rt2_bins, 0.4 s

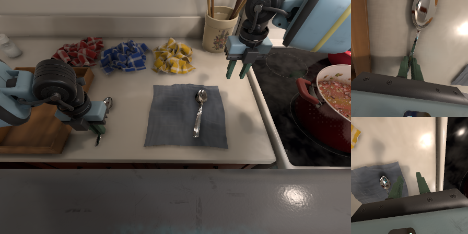R 550 -203 1006, -1 0 -100, 1 -100 0, 35. L 380 246 927, 0 0 -100, 0 -100 0, 10. Base. Head 0 57. Camera 151 0 1361, 54 0 -84, 0 -100 0

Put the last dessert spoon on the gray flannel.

0 128 128 128 128 128 128 174 128 123 147 128 128 128 237 128 128 128 128 128
